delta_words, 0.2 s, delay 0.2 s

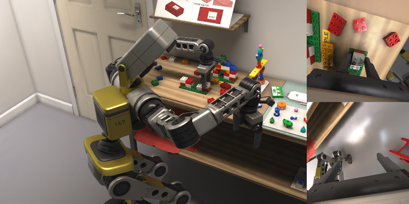R 274 915 1119, 0 100 0, 45 0 -89, 110. L 191 1022 1681, 0 100 0, -54 0 -84, 40. Base. Camera 1074, -4 55 83, 100 8 0

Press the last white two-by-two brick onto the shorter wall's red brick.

R right 0 L up 6 tipaway 0 open 1 B500500500
